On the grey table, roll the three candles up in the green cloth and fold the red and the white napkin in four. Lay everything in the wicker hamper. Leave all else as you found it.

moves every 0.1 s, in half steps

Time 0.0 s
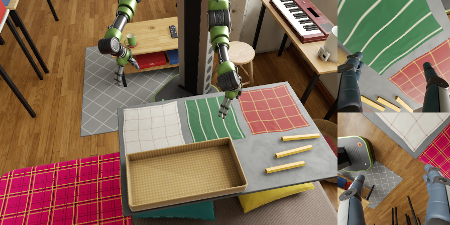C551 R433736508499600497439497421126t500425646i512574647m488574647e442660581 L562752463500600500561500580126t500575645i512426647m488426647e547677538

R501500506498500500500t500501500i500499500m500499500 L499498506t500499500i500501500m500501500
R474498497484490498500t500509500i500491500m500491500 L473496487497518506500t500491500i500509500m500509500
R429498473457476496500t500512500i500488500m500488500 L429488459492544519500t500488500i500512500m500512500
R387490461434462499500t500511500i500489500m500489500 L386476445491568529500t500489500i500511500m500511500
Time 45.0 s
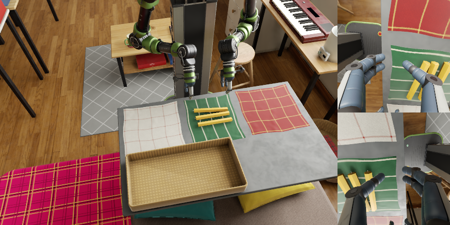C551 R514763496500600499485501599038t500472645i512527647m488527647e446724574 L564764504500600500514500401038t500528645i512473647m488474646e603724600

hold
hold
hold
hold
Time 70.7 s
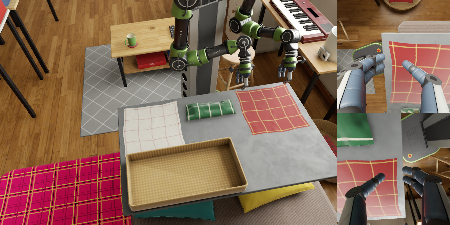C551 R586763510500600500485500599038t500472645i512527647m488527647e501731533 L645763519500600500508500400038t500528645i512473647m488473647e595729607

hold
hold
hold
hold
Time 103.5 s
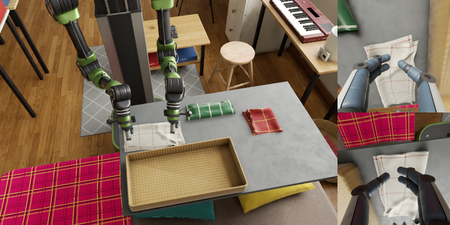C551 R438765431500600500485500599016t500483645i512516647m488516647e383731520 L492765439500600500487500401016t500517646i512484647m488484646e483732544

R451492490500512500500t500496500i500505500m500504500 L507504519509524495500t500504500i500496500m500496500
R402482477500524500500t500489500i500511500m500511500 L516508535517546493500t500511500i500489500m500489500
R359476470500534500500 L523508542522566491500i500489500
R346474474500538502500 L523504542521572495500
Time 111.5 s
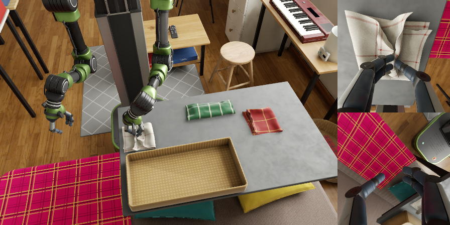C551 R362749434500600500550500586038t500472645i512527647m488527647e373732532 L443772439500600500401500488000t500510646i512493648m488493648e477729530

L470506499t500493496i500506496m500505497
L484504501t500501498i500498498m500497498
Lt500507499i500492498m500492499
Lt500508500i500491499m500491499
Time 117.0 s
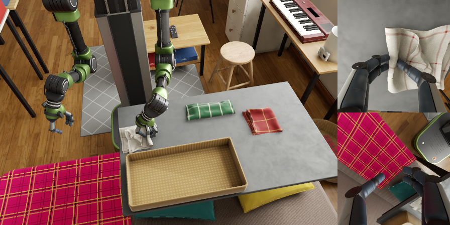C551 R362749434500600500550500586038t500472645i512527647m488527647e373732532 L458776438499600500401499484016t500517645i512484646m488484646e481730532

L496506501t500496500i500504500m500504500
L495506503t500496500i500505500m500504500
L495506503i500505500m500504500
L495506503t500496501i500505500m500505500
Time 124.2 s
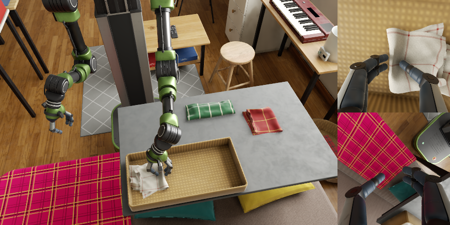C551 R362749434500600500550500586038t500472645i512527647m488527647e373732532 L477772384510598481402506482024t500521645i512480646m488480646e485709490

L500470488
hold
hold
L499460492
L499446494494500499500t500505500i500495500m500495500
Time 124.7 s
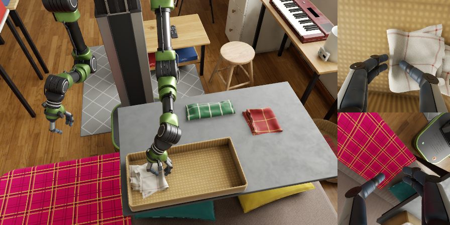C551 R362749434500600500550500586038t500472645i512527647m488527647e373732532 L477771384510598481402506482024t500521645i512480646m488480646e485709490

L501428496t500507500i500493500m500493500
L501416496496500499500
L501410496
L501412496498500502500
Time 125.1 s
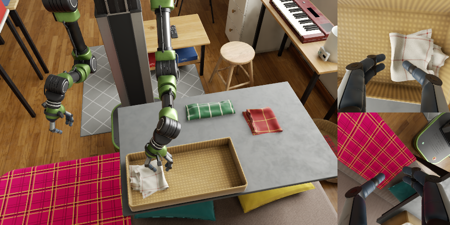C551 R362749434500600500550500586038t500472645i512527647m488527647e373732532 L477760385510598481402507482037t500528645i512474647m488473646e484709490

L498434498
L498458498
hold
L500488500
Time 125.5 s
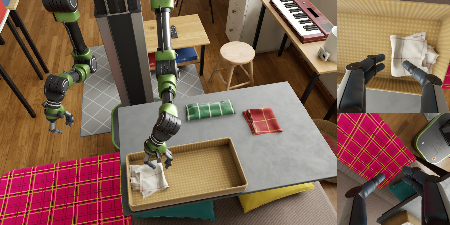C551 R362749434500600500550500586038t500472645i512527647m488527647e373732532 L477754384510598481402506482038t500528645i512473647m488473646e485708489

hold
hold
L502506488492506501500t500504500i500496500m500496500
L504520476488512502500
L506538466483520503500i500496500
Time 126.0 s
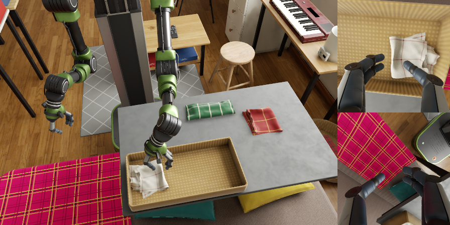C551 R362749434500600500550500586038t500472645i512527647m488527647e373732532 L478756383509597479401506485043t500531645i512471647m488471646e485708489

L506546464481522503500
L505542470482518501500
L504528476t500496500i500504500m500504500
L497506483i500505500m500505500
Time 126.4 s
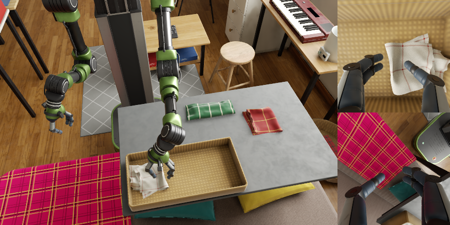C551 R362749434500600500550500586038t500472645i512527647m488527647e373732532 L478767379505596473400504495045t500532645i512469647m488470646e486706486

L489484484488500500500t500496500
L483466483t500499500i500501500m500501500
L481458481t500493499i500505499m500505499
L481456481t500499500i500502500m500501500
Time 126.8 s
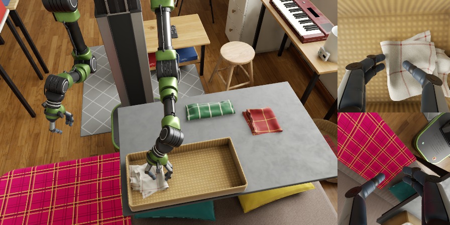C551 R362749434500600500550500586038t500472645i512527647m488527647e373732532 L476771379505596473400504495037t500527645i512474646m488474646e485706486

L481458481488500498500t500494499i500506499m500505499
L487464480488500496500t500501501i500499501m500499501
L491470480489500494500
L497472479489500494500
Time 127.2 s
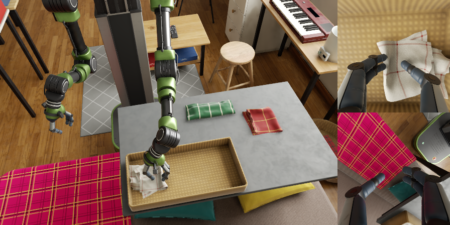C551 R362749434500600500550500586038t500472645i512527647m488527647e373732532 L474772379507596474400506495032t500525645i512476647m488476647e484705486

L497468479487500494500t500504500i500496500m500496500
L497462479486500498500
L496456477t500504500i500495500m500496500
L494454477486500502500t500507501i500496500m500496500
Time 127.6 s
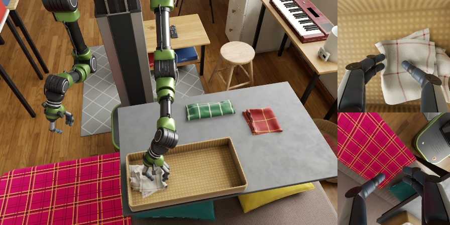C551 R362749434500600500550500586038t500472645i512527647m488527647e373732532 L473774379509596474400508495036t500526645i512473647m488472647e483705485

L492454476486500502500t500509501i500496500
L490454476t500513501i500495500m500495500
L488454476486500502500t500512501i500497500m500498500
L488454476t500516501i500495500m500495500
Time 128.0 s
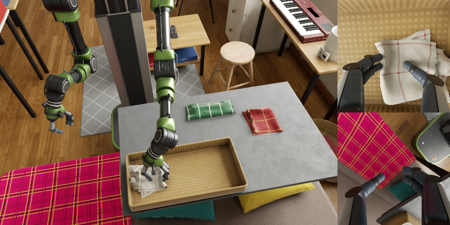C551 R362749434500600500550500586038t500472645i512527647m488527647e373732532 L472774379508596474400507494046t500531645i512468647m488468647e483705485

L488452476486502502500i500497500m500497500
L488452476486502502500t500518501i500494500m500493500
L488454476i500496500m500495500
L488454476486500502500t500516499i500493500m500493500
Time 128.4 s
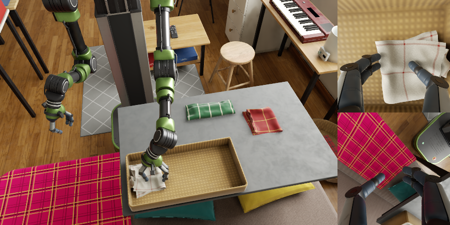C551 R362749434500600500550500586038t500472645i512527647m488527647e373732532 L471773379507596473400505495061t500542645i512464647m488464647e483705485

L488454478t500513499i500494500m500494500
L488454478t500513499i500493500m500494500
L490452476
Lt500504500m500497500
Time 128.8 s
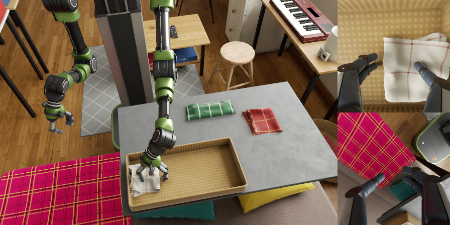C551 R362749434500600500550500586038t500472645i512527647m488527647e373732532 L469774378506596473400505494081t500554645i512457647m488457647e482705485

L495450479t500497501i500504500m500503500
L497440481488500500500t500488501i500509500m500508500
L497428483t500481500i500513499m500513499
L498408486490500500500t500481499i500513498m500513498
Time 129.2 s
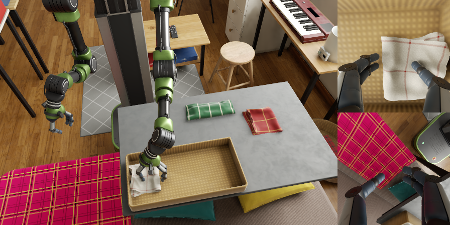C551 R362749434500600500550500586038t500472645i512527647m488527647e373732532 L469772379506596474400505494065t500545645i512463647m488462647e482705486

L500392490492500501500t500501500i500493500m500493500
L499382492
L501384492494500501500
L499410492t500504500i500494500
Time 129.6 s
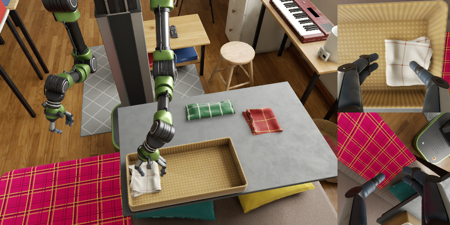C551 R362749434500600500550500586038t500472645i512527647m488527647e373732532 L469761379506596474400504494068t500544645i512459647m488459647e482706487

hold
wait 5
L500482498
hold
hold
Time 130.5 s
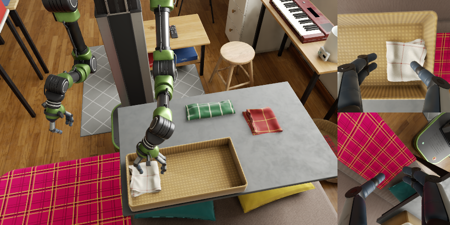C551 R362749434500600500550500586038t500472645i512527647m488527647e373732532 L469754378506596473400504494073t500546645i512456646m488456647e482706486

hold
L515504545504500501500t500492500i500509500m500509500
L529520590512500502500t500488500i500512500m500512500
L542520627517500505500t500488500i500512500m500512500
L542504635517500505500t500488500i500512500m500512500
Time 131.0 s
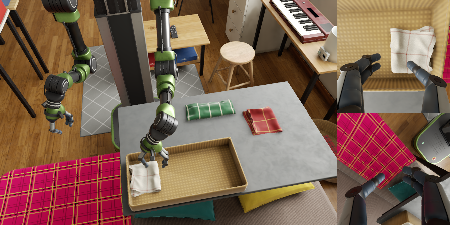C551 R362750434500600500550500586038t500472645i512527647m488527647e373732532 L471757387505597478400504494057t500538646i512464647m488463647e484712494

L541496639517500505500t500496500i500503500m500503500
L537498644519500505500t500497500i500502500m500503500
L534504648520500503500t500497499i500502499m500503499
L530506649520500503500t500490498i500508499m500508499
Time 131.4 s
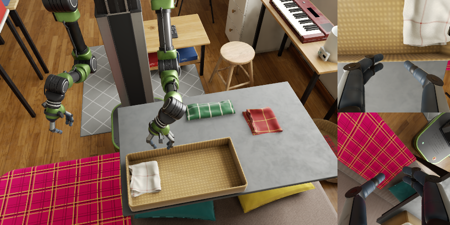C551 R362749434500600500550500586038t500472645i512527647m488527647e373732532 L478757410502599487400501495044t500531646i512470647m488470647e486722509

L528524649520500503500t500497500i500502500m500502500
L523542642520500503500t500493498i500506499m500505499
L515540604t500503501i500499501m500498501
L506526558t500503501
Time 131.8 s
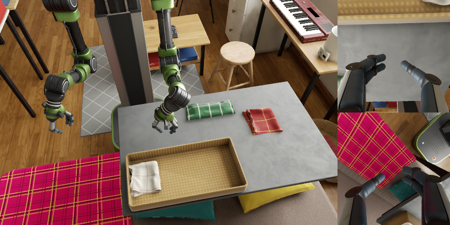C551 R362749434500600500550500586038t500472645i512527647m488527647e373732532 L483761436500600498400500495032t500524644i512475646m488475646e486728525

Lm500498501
hold
hold
hold
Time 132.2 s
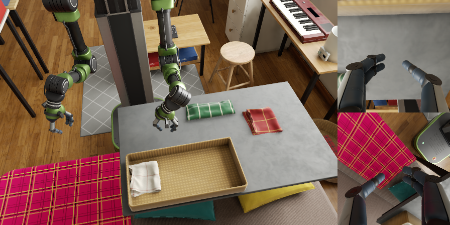C551 R362749434500600500550500586038t500472645i512527647m488527647e373732532 L483763438500600500400500495037t500528646i512474647m488473647e486729527

hold
hold
L499502504
L499504504
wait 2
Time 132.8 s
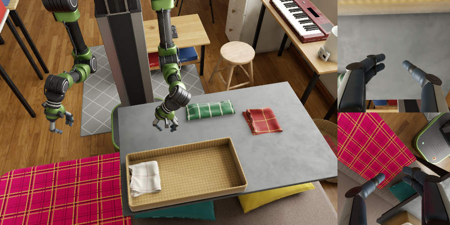C551 R362749434500600500550500586038t500472645i512527647m488527647e373732532 L483763438500600500400500495037t500528646i512473647m488473647e486729527

hold
hold
B500504500
B501512501
B502521503
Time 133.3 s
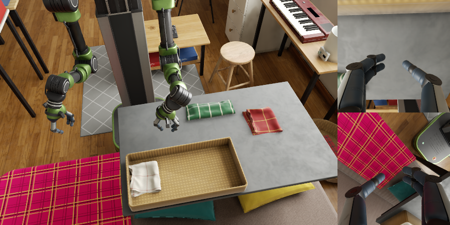C551 R364750434501600500550499587038t500472645i512527647m488527647e375732532 L485763439501600500400501495037t500528646i512473647m488473647e488729527

B503530504
B503538505
B504546505
B504552506
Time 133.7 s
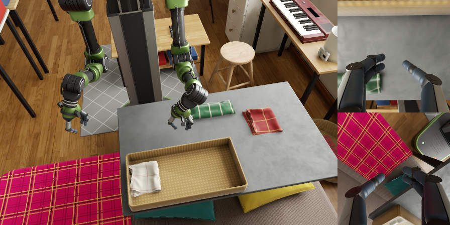C551 R380750435500600500549500587038t500472645i512527647m488527647e390732532 L501763441500600500400500493037t500528646i512473647m488473647e503729529

B504558506
B505563507
B505568508
B506571509
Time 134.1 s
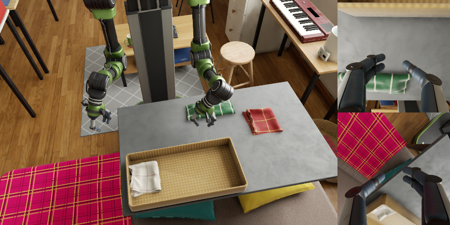C551 R407749436500600500547500588038t500472645i512527647m488527647e416732534 L528763445500600500400500491037t500528646i512473647m488473647e529729533

B505574509
B506575509
B505575509
B506574508
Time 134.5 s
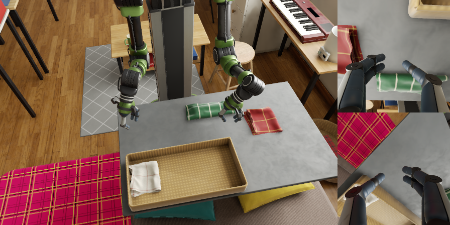C551 R445749439500600500545500589038t500472645i512527647m488527647e447732537 L566763451500600500401500488037t500528646i512473647m488473647e560729539

B505572508
B505569508
B504565508
B504560507
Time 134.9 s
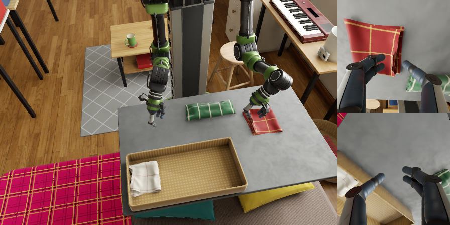C551 R476749442500600500543500590038t500472645i512527647m488527647e476732540 L596763457500600500401500486037t500528646i512473647m488473647e589729544

B504555506
B504548505
B503540504
B502532504
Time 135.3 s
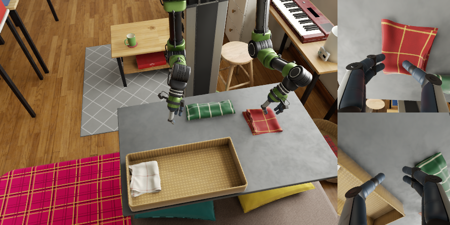C551 R496749445500600500541500591038t500472645i512527647m488527647e496732542 L617763461500600500401500485037t500528646i512473647m488473647e609729549

B502524503
B501515502
hold
hold
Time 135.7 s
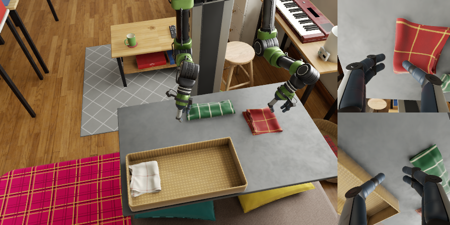C551 R504749447500600500541500591038t500472645i512527647m488527647e504732543 L624763464500600499401499484037t500528646i512473647m488473647e617728550

hold
hold
hold
hold
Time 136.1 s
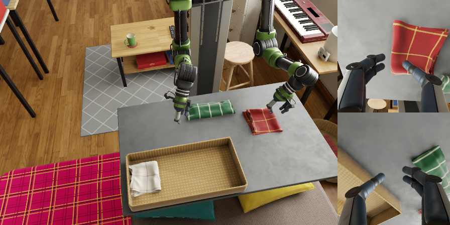C551 R502750445500600500541500591038t500472645i512527647m488527647e503732542 L622763462500600500401500484037t500528646i512473647m488473647e616728549

hold
hold
hold
hold
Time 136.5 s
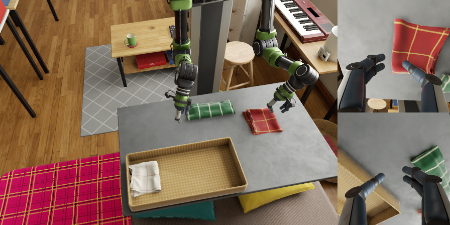C551 R502749446500600500541500591038t500472645i512527647m488527647e503732542 L623763463500600500401500484037t500528646i512473647m488473647e616728550

hold
hold
hold
L497526495
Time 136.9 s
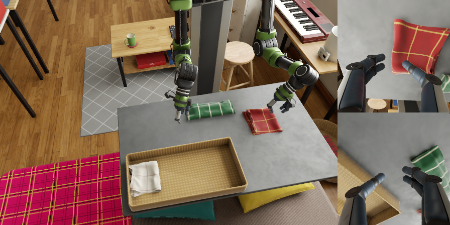C551 R502749446500600500541500591038t500472645i512527647m488527647e503732542 L623763463500600500401500484037t500528646i512473647m488473647e616728550

L495552488500498500500
L496566486
L494562490500498500500
L497546495
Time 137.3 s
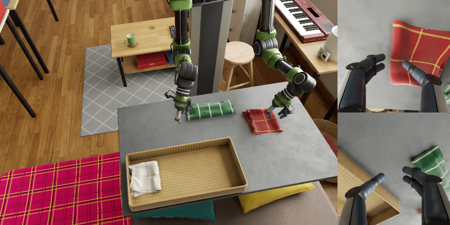C551 R502749446500600500541500591038t500472645i512527647m488527647e503732542 L622772460500600500401500483037t500528646i512473647m488473647e616728549

L496532499t500496500i500505500m500505500
L496518501t500495500i500506500
L493508502t500495500m500505500
L493504502t500495500i500506500m500505500
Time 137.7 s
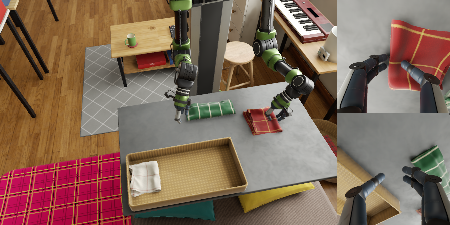C551 R502749446500600500541500591038t500472645i512527647m488527647e503732542 L622775460500600500401500483029t500524645i512479647m488478647e616728549

L493504502t500495500i500506500m500505500
L493504502t500495500i500506500m500505500
R499500502 L493506502t500495500i500506500m500505500
L493506502t500495500i500506500m500505500
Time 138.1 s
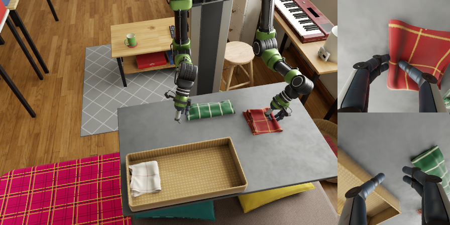C551 R502749446500600500541500591038t500472645i512527647m488527647e503732542 L621775460500600500401499483018t500519645i512485647m488483647e616728549

L493506502t500495500i500506500m500505500
R498502501 L493506502t500495500i500507499m500506500
L491506502t500495500i500508499m500506500
L491506502t500501500i500508499m500506500
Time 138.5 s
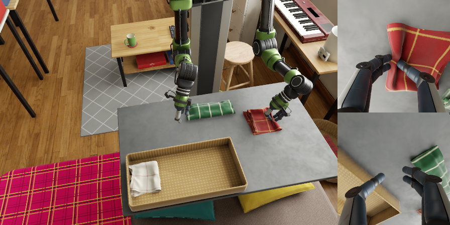C551 R502749446500600500541500591038t500472645i512527647m488527647e503732542 L620775460500600499401499483010t500515645i512489648m488487648e616728549

L491506502m500507499
L491506502i500508499m500508499
Li500508499m500507499
Lm500507499
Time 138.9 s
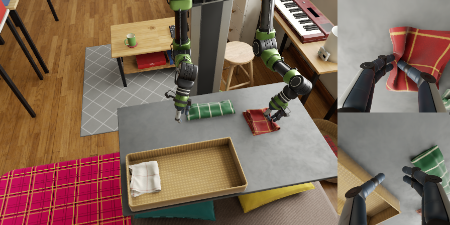C551 R502749446500600500541500591038t500472645i512527647m488527647e503732542 L619775459500600499401500483006t500517645i512494648m488494647e616728549

L493504502i500506499m500507499
L491496504t500498500i500504498m500503499
L487484503t500494499i500506497m500504498
L481470501t500494498m500504497
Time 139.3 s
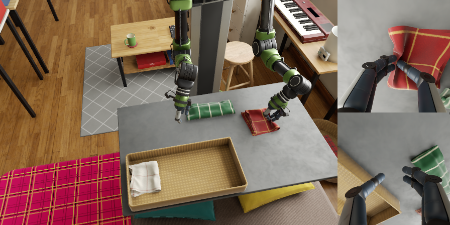C551 R502749446500600500541500591038t500472645i512527647m488527647e503732542 L618775459500600500401500483001t500516645i512498647m488497647e615728549

L478456498
L476450497i500505498m500504498
L476450497
L484466500
